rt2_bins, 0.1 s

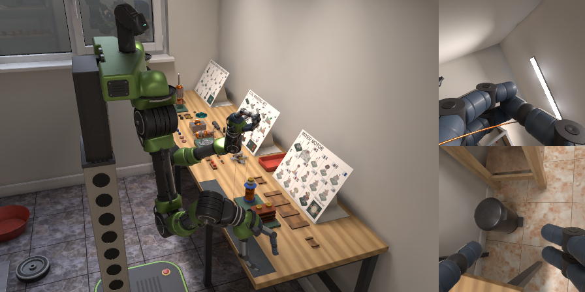R 309 -648 276, 37 -44 -82, -93 -21 -30, 55, tips 0 -37 146, 12 36 147, -12 36 147. L 447 -224 540, 23 -79 56, -51 39 77, 0, tips 0 -2 142, 12 -4 145, -12 -4 145. Base. Camera -110 -1357 1074, 31 83 -47, 94 -34 3

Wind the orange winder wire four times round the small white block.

0 128 128 128 128 128 128 144 128 128 128 128 128 128 128 128 128 128 129 135 127 128 129 255 128 128 128 128 128 128 128 128 128 128 128 128
